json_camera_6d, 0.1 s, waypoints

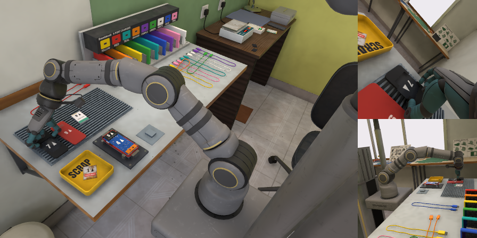R -397 68 709, -10 74 67, -53 53 -66, 27, tips 13 12 91, 13 67 91, 5 37 60. Base. Camera 586, 11 -73 -67
{"arm": {"position": [-0.397, 0.068, 0.709], "rotation": [0.840, 0.424, -0.339, -0.534, 0.528, -0.660], "gripper": 0.027, "thumb": [0.013, 0.012, 0.091], "index": [0.013, 0.067, 0.091], "middle": [0.005, 0.037, 0.060]}, "base": [0.000, 0.000, 0.000]}

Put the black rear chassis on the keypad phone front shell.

{"arm": {"position": [-0.396, 0.062, 0.703], "rotation": [0.840, 0.424, -0.339, -0.534, 0.529, -0.660], "gripper": 0.012, "thumb": [0.013, 0.016, 0.090], "index": [0.014, 0.062, 0.090], "middle": [0.005, 0.037, 0.058]}, "base": [0.000, 0.000, 0.000]}
